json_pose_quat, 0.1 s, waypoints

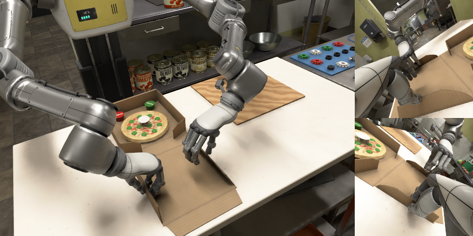R 742 -106 28, 0 0 -100, 0 100 0, 0, tips 17 38 133, 23 51 134, 4 52 135, -12 52 131. L 739 55 67, 4 -27 -96, -17 95 -28, 49, tips 13 -17 135, 24 -82 135, 6 -82 135, -11 -83 131. Base. Camera 1192 -208 579, -73 33 -60, 47 88 -8
{"right": {"position": [0.742, -0.106, 0.028], "rotation": [0.000, 0.000, -1.000, -0.001], "gripper": 0.000, "thumb": [0.017, 0.038, 0.133], "index": [0.023, 0.051, 0.134], "middle": [0.004, 0.052, 0.135], "ring": [-0.012, 0.052, 0.131]}, "left": {"position": [0.739, 0.055, 0.067], "rotation": [0.010, -0.085, 0.987, -0.139], "gripper": 0.049, "thumb": [0.013, -0.017, 0.135], "index": [0.024, -0.082, 0.135], "middle": [0.006, -0.082, 0.135], "ring": [-0.011, -0.083, 0.131]}, "base": [0.000, 0.000, 0.000]}

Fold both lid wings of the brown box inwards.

{"right": {"position": [0.743, -0.106, 0.027], "rotation": [-0.001, -0.001, -1.000, -0.001], "thumb": [0.020, 0.070, 0.119], "index": [0.020, 0.035, 0.126], "middle": [0.006, 0.043, 0.130], "ring": [-0.011, 0.047, 0.129]}, "left": {"position": [0.695, 0.039, 0.088], "rotation": [0.046, -0.080, 0.995, -0.044], "gripper": 0.047, "thumb": [0.013, -0.018, 0.135], "index": [0.025, -0.083, 0.135]}}
